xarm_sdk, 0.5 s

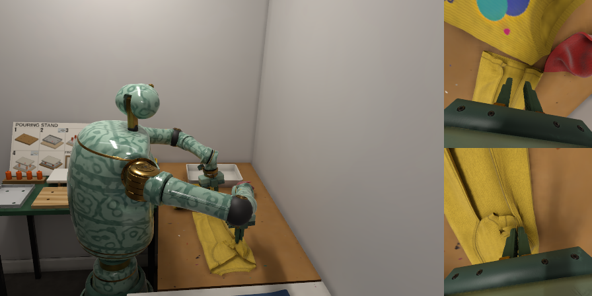R 472 -175 41, 0 0 -100, 100 -8 0, 4. L 457 94 93, 13 -5 -99, 99 1 13, 25. Base. Camera -102 -1266 878, 37 86 -34, 93 -37 7
right.set_servo_cartesian([471.7, -175.0, 41.4, 179.8, 0.1, 85.4])
right.set_gripper_position(30)
left.set_servo_cartesian([457.2, 94.2, 92.7, 172.7, 2.7, 90.0])
left.set_gripper_position(190)
base.move(0.0, 0.0, 0.0)

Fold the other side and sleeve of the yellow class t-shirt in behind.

right.set_servo_cartesian([464.2, -174.2, 27.6, 179.8, 0.1, 85.5])
right.set_gripper_position(0)
